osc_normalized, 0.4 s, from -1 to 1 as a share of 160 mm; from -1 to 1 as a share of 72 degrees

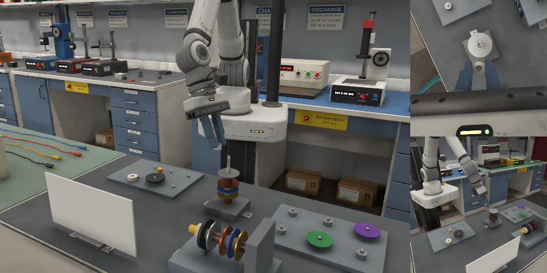R 607 55 173, 23 34 -91, 82 -57 0, 20. Base. Camera 1400 225 466, -92 -23 -32, -25 97 0

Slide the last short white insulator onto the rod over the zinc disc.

[0.144, 0.172, 0.025, -0.001, 0.001, -0.015, 0.73, 0.000, 0.000, 0.000]
